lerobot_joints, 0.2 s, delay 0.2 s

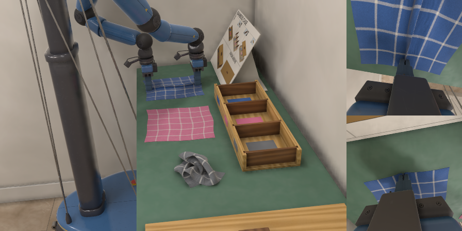R joints -45 33 36 0 -69 43, 441 147 14, 0 0 -100, 4 -100 0, 2. L joints -30 -30 109 0 -79 33, 212 136 14, 0 0 -100, 5 -100 0, 2. Torso joints 805. Base. Camera 257 -1662 825, 3 88 -47, 100 -7 -7
{"right_j1.pos": -45.1, "right_j2.pos": 32.8, "right_j3.pos": 36.4, "right_j4.pos": 0.1, "right_j5.pos": -69.1, "right_j6.pos": 42.5, "right_grip.pos": 2, "left_j1.pos": -30.4, "left_j2.pos": -30.0, "left_j3.pos": 108.6, "left_j4.pos": 0.3, "left_j5.pos": -78.6, "left_j6.pos": 32.9, "left_grip.pos": 2, "t1.pos": 804.8, "forward.pos": 0.0, "left.pos": 0.0, "turn_left.pos": 0.0}

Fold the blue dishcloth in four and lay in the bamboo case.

{"right_j1.pos": -45.1, "right_j2.pos": 29.5, "right_j3.pos": 46.8, "right_j4.pos": 0.2, "right_j5.pos": -76.2, "right_j6.pos": 42.6, "right_grip.pos": 0, "left_j1.pos": -30.4, "left_j2.pos": -31.2, "left_j3.pos": 113.6, "left_j4.pos": 0.3, "left_j5.pos": -82.5, "left_j6.pos": 32.9, "left_grip.pos": 0, "t1.pos": 804.7, "forward.pos": 0.0, "left.pos": -0.1, "turn_left.pos": 0.0}
